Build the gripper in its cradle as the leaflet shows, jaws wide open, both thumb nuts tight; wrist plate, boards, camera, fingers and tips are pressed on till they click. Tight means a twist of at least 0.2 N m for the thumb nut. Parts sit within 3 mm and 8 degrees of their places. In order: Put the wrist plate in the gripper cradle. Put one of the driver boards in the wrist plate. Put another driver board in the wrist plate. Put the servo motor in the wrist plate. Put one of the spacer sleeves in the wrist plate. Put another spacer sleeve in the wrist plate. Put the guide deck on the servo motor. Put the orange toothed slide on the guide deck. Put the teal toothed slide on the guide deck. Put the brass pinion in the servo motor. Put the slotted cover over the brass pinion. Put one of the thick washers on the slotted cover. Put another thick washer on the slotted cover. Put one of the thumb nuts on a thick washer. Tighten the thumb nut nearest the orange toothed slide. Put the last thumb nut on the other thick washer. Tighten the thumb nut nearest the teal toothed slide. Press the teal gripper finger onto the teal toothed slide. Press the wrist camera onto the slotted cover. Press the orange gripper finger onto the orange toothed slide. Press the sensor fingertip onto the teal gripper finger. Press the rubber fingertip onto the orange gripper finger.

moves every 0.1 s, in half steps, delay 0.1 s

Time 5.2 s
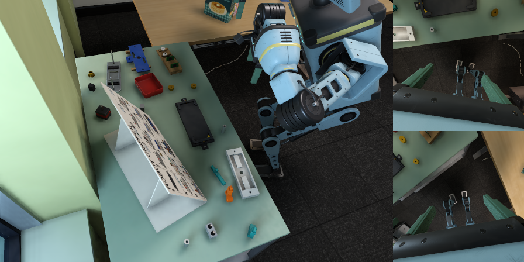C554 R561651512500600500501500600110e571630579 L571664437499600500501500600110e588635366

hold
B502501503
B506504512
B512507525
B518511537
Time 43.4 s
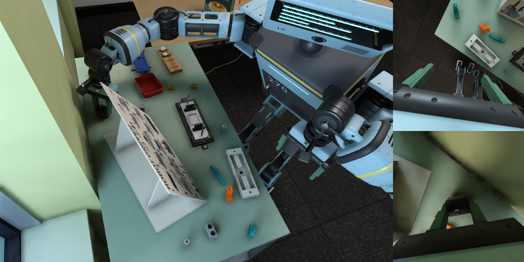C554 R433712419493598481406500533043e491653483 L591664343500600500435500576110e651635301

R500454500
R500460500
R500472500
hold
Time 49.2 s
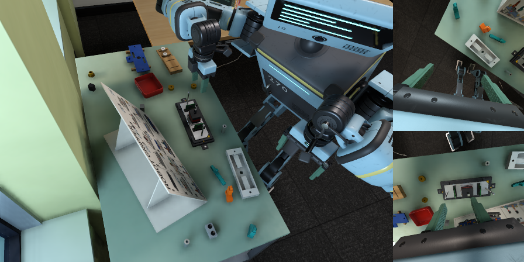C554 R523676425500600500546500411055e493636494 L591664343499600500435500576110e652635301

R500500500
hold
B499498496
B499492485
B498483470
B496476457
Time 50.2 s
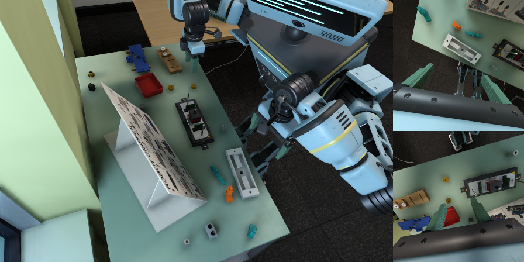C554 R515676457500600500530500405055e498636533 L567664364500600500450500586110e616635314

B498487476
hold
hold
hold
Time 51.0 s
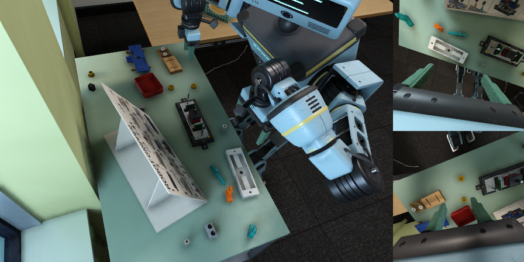C554 R513676468500600500524500403055e500636541 L560664372499600500455500589110e609635317

L486500482500498500460e506492500
L470502462500498500460e516484498
L458512440500496500460e522486496
L454524422500494500460e522500494
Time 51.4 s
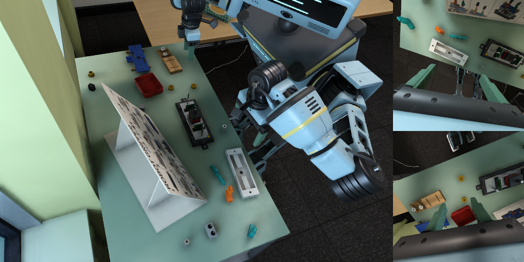C554 R513676468500600500524500403055e500636542 L557664368500600500454500589094e610633317

L458534410500492500460e522514492
L464540406500492502468
L474542404500492502500
L478542402500492502500
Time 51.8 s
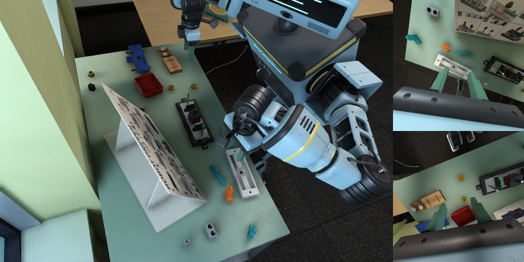C554 R513676468500600500524500403055e500636542 L547672347500600500449500586034e616637315

L482544402498490500500
L486544402498488500500
L486544402498488500500
L482542402498488502500
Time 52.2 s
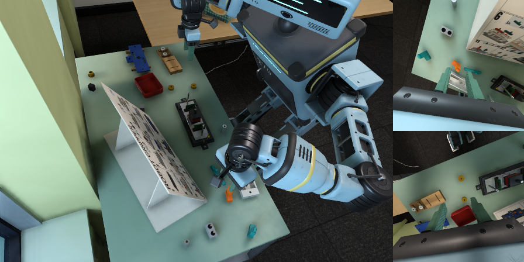C554 R513676468500600500524500403055e500636542 L543681326500600500442500582034e618642314

L470540406500488502500e482508502
L458538410500488500500
L440534420498488500500
L424534436498488502500
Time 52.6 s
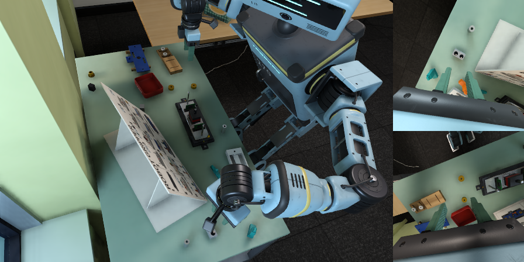C554 R513676468500600500524500403055e500637541 L537689308500600501436499577034e614644315

L416538454498490502500
L418544468498492500500
L440546484
L466544494
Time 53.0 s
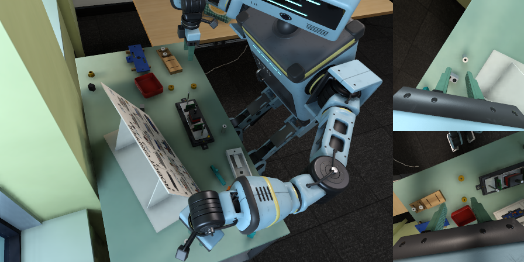C554 R513676468500600500524500403055e500637541 L521697297500600501430499572034e594647322

L486528498
hold
hold
hold
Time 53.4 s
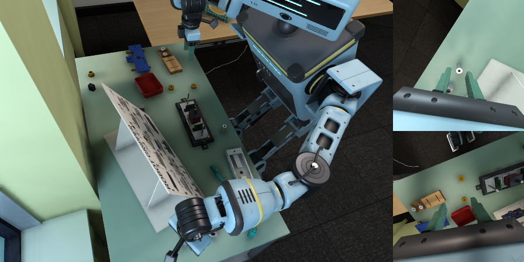C554 R513676468500600500524500403055e500637541 L517703297500600500430500571034e588650325

L500514502
L500530506498498502500
L500538506
L500536502500500500500
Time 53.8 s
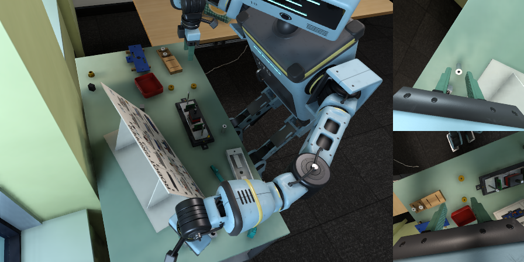C554 R513676468500600500524500403055e500637541 L516707297499600499430500571034e590652325

L500530500
L498522500
L500510500
hold
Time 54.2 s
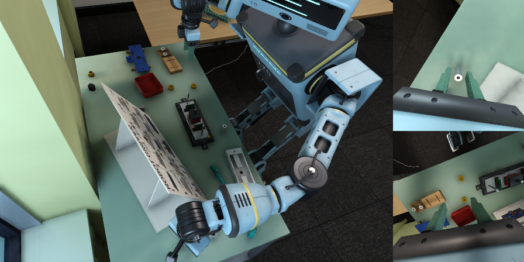C554 R513676468500600500524500403055e500637541 L516713297499600500430500571034e589655325

L500500500
hold
L500500500500500500474
hold
L500500500
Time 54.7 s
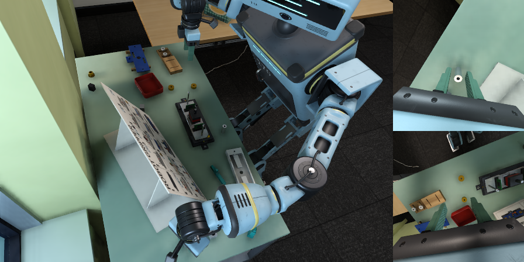C554 R513676468500600500524500403055e500637541 L516713297499600500430500571025e589655325

hold
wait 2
L500492500
L500480500
L500462500
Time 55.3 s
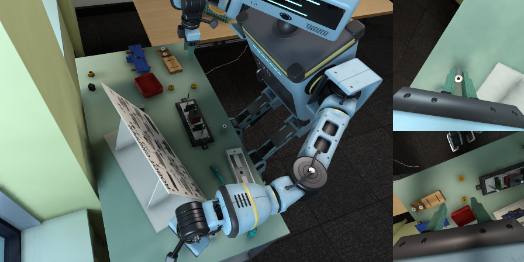C554 R513676468500600500524500403055e500637541 L516712297499600500430500571015e589654325

L500446500
L500442500
L500450500
L500468500
